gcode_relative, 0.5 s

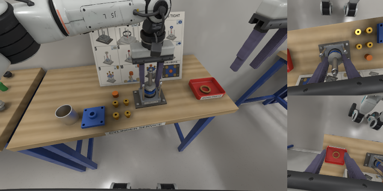R 463 -322 198, 0 0 -100, -19 98 0, 62. L 484 -21 89, 0 0 -100, -19 98 0, 48. Base. Head 0 50. Camera 147 1 424, 64 1 -77, 1 -100 0

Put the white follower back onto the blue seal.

T2 G91 G1 X0.1 Y0.1 Z-10.9 A0.0 B0.0 C0.0 S62.0
